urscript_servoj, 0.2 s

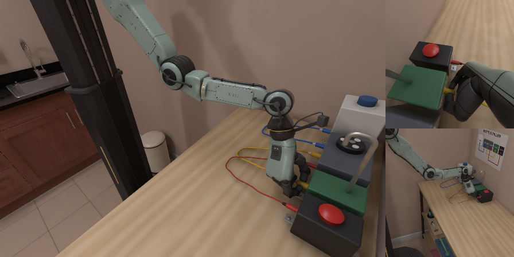R joints 15 32 55 -18 -71 123, 741 -221 41, 59 14 -80, -44 -77 -46, 0, tips 22 42 128, 24 70 130, 8 52 82, -13 49 73. Torso joints 795. Base. Camera 580 -653 520, -30 77 -56, 95 30 -9
servoj([0.2535, 0.5597, 0.9683, -0.3078, -1.2422, 2.1485])
rq_move(255)
set_thumb([0.022, 0.042, 0.128])
set_index([0.024, 0.070, 0.130])
set_middle([0.008, 0.052, 0.082])
set_ring([-0.013, 0.049, 0.073])
set_torso([0.795])
set_base([0.000, 0.000, 0.0000])

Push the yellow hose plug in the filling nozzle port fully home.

servoj([0.2563, 0.5883, 0.9162, -0.3101, -1.2191, 2.1537])
rq_move(254)
set_thumb([0.024, 0.060, 0.118])
set_index([0.028, 0.051, 0.120])
set_middle([0.008, 0.052, 0.080])
set_ring([-0.013, 0.050, 0.071])
set_base([0.000, 0.000, -0.0003])
